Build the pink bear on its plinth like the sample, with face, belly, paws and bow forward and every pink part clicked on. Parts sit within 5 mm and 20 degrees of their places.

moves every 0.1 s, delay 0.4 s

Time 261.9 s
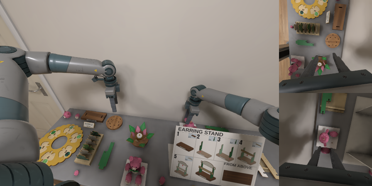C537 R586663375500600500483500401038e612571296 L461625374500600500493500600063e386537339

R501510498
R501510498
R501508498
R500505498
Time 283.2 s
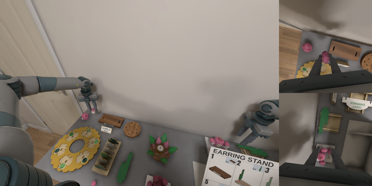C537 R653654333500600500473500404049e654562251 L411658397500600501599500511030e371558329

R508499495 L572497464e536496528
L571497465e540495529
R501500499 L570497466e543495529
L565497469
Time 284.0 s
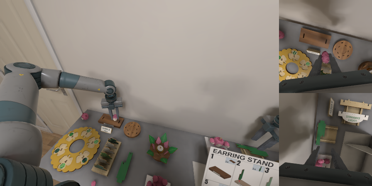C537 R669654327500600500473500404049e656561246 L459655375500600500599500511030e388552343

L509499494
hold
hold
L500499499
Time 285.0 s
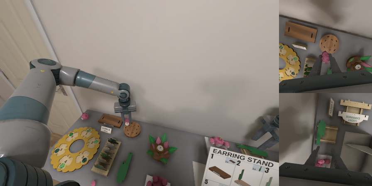C537 R669654327500600500473500404049e655561246 L479654365500600500599500511030e402552350

hold
hold
B501498495
B504492481
B508483464
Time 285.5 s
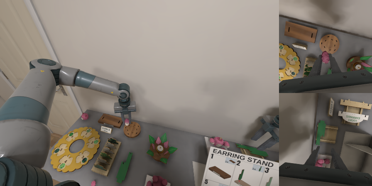C537 R669654327500600500473500404049e655561246 L478654365500600500599500511030e401552350

B512476450
B513473443
B513475445
B510479455
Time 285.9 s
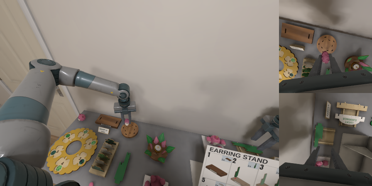C537 R669653327501600500473500404049e656561248 L479654365501600500599499511030e401552349

B506487471
hold
hold
R495497501
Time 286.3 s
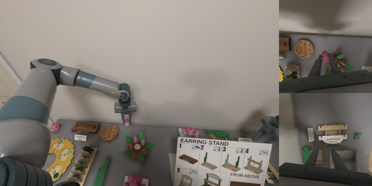C537 R668655327499600500473500404049e654561245 L478654365499600500599501511030e400552350

hold
hold
R503502499500500500500
hold
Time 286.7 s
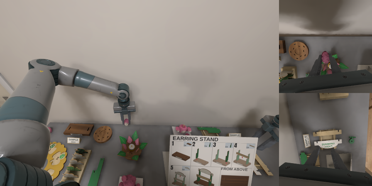C537 R668653327500600501473500404049e656561246 L478654365500600500599500511030e401552350

hold
R498497499
hold
hold
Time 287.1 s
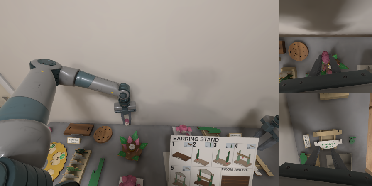C537 R668655327500600500473500404049e655561246 L478654365500600500599500511030e401552350

hold
hold
R499499495500508500500 L510498498
R498499490500517500500 L523498497500501500500
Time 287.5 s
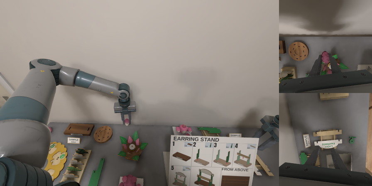C537 R669654327500600500473500404049e656561246 L478654365500600500599500511030e402552350

R498500482500529500500 L541496495500502500500
R498501476500540500500 L556496493500503500500
R498502471500548500500 L568495492500503500500e567499520
R497501469500553500503 L575494492501503499500e572498517
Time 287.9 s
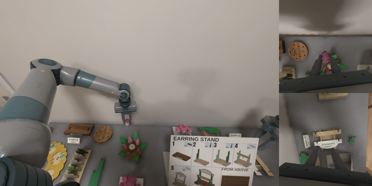C537 R669654327500600500468500405049e656561246 L480654365500600500599500511030e402552351

R497501468500555500500e508497474 L578494491501503499500e577500514
R496501467500556500500e507498474 L578494491501503499500e576501509
R496499468500557500500e506495475 L578492491500504499500
R496501468500557500500e506497474 L577494491500504499500
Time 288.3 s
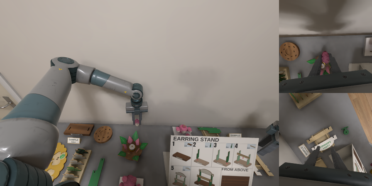C537 R668655319500600500429500429049e658561239 L499653363499600500600501508030e418552356

R496501468500557500500e504500474 L577494492500504499500
R496501468500556501500e505499474 L577495492
R496501468500556501500 L577494492501503499500
R496501468500557500503 L575494491501503499500
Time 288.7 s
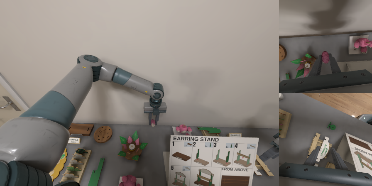C537 R667656308500600500401500488052e661559229 L525651361500600500600500504030e443551360

R496500468500557500500 L569496492501503499500
R495500468500556500500 L560500493501503499500
R496501469500555500500 L543512495
R496501470500553500500e501499477 L528523497
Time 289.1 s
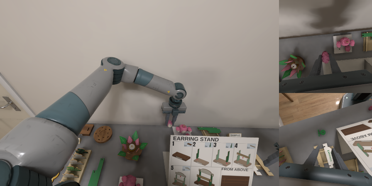C537 R666656298500600500414500551055e662558219 L552649358500600500600500500030e468553358

R496506473500549500500e500500482 L513528499
R496512477500542500500e500502487 L504523500
R496525482499532500500e499510495 L500515500
R497536487499521500500e500512506
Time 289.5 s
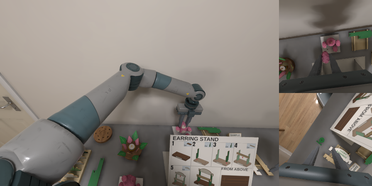C537 R665657287500600501463500593055e662559208 L571651356500600500600500497030e488557352

R499544493500511500500e500514513
R499544497e499517516 L498501499
R499535499e499515514
R498525499e499511512
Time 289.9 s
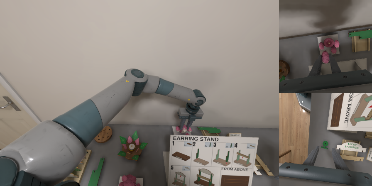C537 R664663280500600500510500600055e663560202 L574659356500600501600500497030e493563350

R498515499500500500500e500505510
Re500503507
hold
R499499499
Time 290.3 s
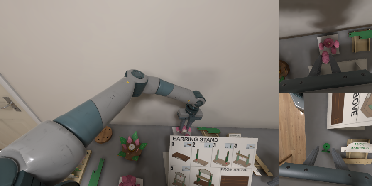C537 R664678279500600500516500599055e662566205 L574660356500600501600500497030e493564349

hold
R499499499
hold
hold
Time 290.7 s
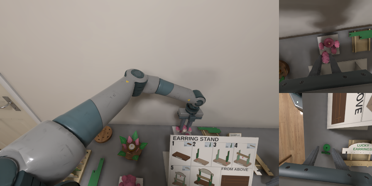C537 R664680279500600500516500599055e662566207 L574659356500600501600500497030e493563349

hold
hold
R498498500 L498499500
L497499500
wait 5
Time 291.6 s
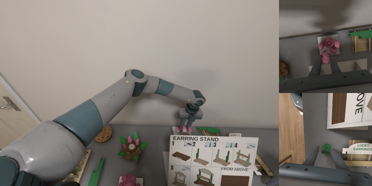C537 R664680279500600500516500599055e662566207 L574659356500600501600500497030e493563350

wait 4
R499505502 L499510499499501500500
R500511504 L499521498
R500516504 L499533498
R499516503 L499537499
R499515501 L499538499
R499512500 L499534499
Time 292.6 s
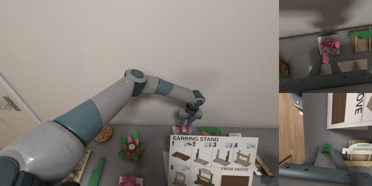C537 R664680279500600500516500599055e662566207 L574660356500600500600500496030e493564350

R499507499 L498527499
L498519499
L498513500
L498511499
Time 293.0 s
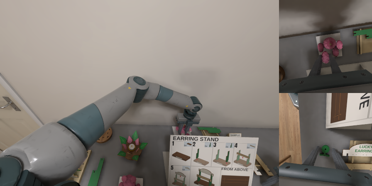C537 R664686280500600500516500599055e662569211 L574672356500600499600500496030e494572348

L499510499
L499509499
hold
hold
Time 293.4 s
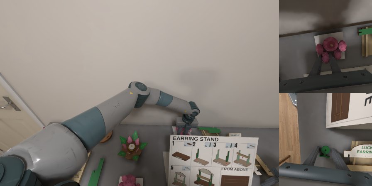C537 R664688280500600500516500599055e662570212 L574680356500600500600500496030e496578346

hold
R498498500500501500460
R498499500500501500460
R499499500500500500462
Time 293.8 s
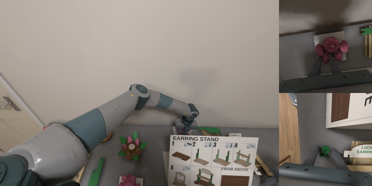C537 R664688280500600500516500599055e662570212 L574683356500600500600500496030e496580345

R499499499
hold
hold
L499504500
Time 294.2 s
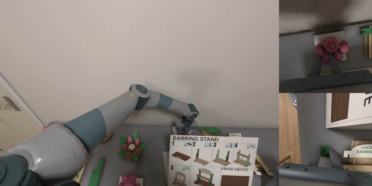C537 R664688281500600500516500599035e662570212 L574683356500600500600500496030e496580345

L499508500
L499513499
L498516499
L498517499
L498515499
L498511499
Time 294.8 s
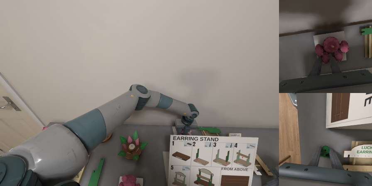C537 R664688281500600500516500599034e662570212 L574684356500600500600500496030e497581345

L498505499
L498501499
L498497499
L498496499
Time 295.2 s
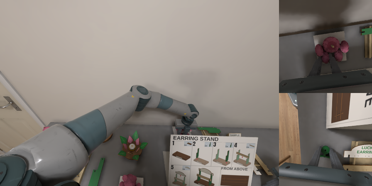C537 R665688281500600500516500599034e663570213 L575684357500600500600500496030e498581346

hold
L499496499
hold
hold
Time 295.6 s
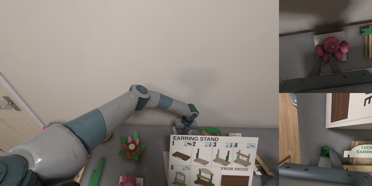C537 R664688281500600500516500599034e662570212 L574684356500600500600500496030e496581345

hold
L499496499
hold
hold
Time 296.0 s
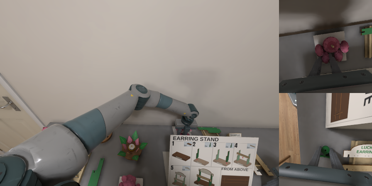C537 R664688280500600500516500599034e662570211 L574684356500600500600500496030e496580345

L499496499
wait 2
L499504499501500500500
L498511499
L498515499
L498519499
L498520499
L498519499
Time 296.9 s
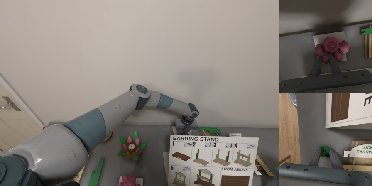C537 R664688280500600500516500599034e662570211 L574684356500600500600500496030e496580345

L498513499499500500500
L498505499
L498499499
L498494499
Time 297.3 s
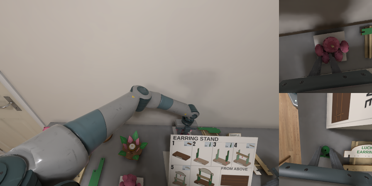C537 R665688281500600500516500599034e663570213 L575684357500600501600500496030e499582346

L498493499
hold
hold
hold
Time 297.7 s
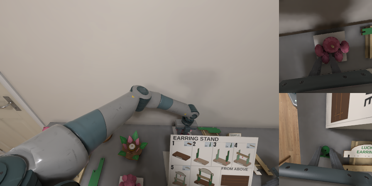C537 R664688281500600500516500599034e662570213 L574684356500600500600500496030e497581345

hold
hold
L499499499
L499501499500500500511
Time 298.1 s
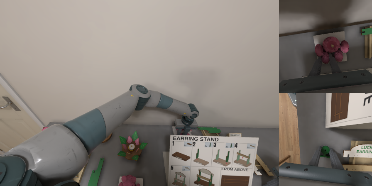C537 R664688280500600500516500599034e662570211 L573683356500600500600500496030e496580345

hold
L498501499
hold
R499497500 L498498500
R499488500 L499487500
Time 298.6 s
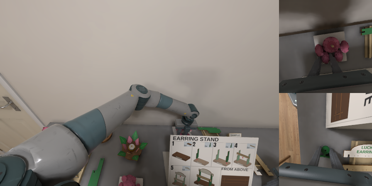C537 R664688280500600500516500599034e662570211 L574683356500600500600500496041e496580345

R499475500 L499474499e499482504
R499456499 L499457499e496471507
R498441499 L497445499e493464509
R497430506500494500500 L493436499e488460511
